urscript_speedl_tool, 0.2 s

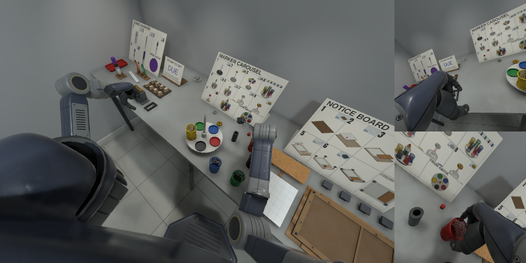R 293 611 384, 0 100 0, 68 0 73, 33, tips 15 12 124, 15 77 125, 6 44 74, -10 40 66, -21 39 59. L -273 454 493, 26 96 9, -34 17 -93, 22, tips 15 -21 125, 15 -73 126, 7 -43 74, -10 -40 66, -22 -39 60. Base. Camera 680, 0 81 59, 100 0 0

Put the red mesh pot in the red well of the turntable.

speedl(in_tool([0.000, 0.000, 0.000, 0.00, 0.00, 0.00]), a=5) # right
rq_move(209) # right
set_thumb([0.001, 0.034, -0.006]) # right
set_index([0.002, -0.029, -0.006]) # right
set_middle([0.000, 0.000, -0.005]) # right
set_ring([0.000, 0.000, -0.005]) # right
set_little([0.002, 0.000, -0.005]) # right
speedl(in_tool([0.000, 0.000, 0.000, 0.00, 0.00, 0.00]), a=5) # left
rq_move(194) # left
set_thumb([0.000, 0.000, 0.000]) # left
set_index([0.000, 0.000, 0.000]) # left
set_middle([0.000, 0.000, 0.000]) # left
set_ring([0.000, 0.000, 0.000]) # left
set_little([0.000, 0.000, 0.000]) # left
set_base([0.000, 0.000, 0.00])
